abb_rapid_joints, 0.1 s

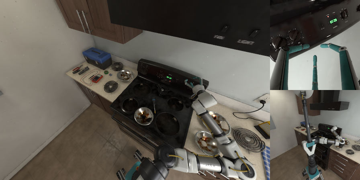R joints 100 144 -75 127 51 -46 20, 242 -839 264, 62 -73 -31, 54 10 84, 48, tips 0 -31 199, 26 15 199, -26 15 199. Torso joints 249. Base. Head -42 50. Camera 142 -61 853, 47 -42 -77, -67 -74 0
MoveAbsJ [99.5,143.7,-75.0,126.5,51.2,-45.6,19.6], vmax, fine, tool0;
g_MoveTo 47.8;
Set_thumb [0.0,-30.5,199.4];
Set_index [26.2,15.0,199.4];
Set_middle [-26.0,15.4,199.3];
Set_torso [249.4];
Set_base [0.0,0.0,0.0];
Set_head [-42.1,50.4];

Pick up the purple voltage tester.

MoveAbsJ [98.2,137.8,-61.3,117.9,61.4,-62.5,10.5], vmax, fine, tool0;
g_MoveTo 48.1;
Set_thumb [0.0,-30.3,199.4];
Set_index [26.4,15.0,199.3];
Set_middle [-26.1,15.5,199.2];
Set_base [0.0,0.2,0.0];
